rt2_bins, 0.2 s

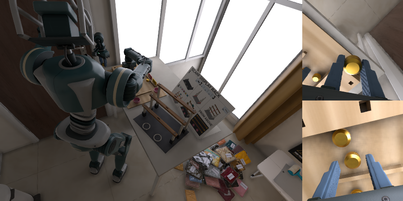R 568 -30 44, 0 0 -100, 71 -71 0, 45. L 460 140 166, 0 0 -100, 26 97 0, 28. Base. Camera -402 -441 869, 66 13 -74, 28 -96 8

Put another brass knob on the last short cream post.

0 128 127 117 128 128 127 151 128 128 128 128 128 128 255 128 128 128
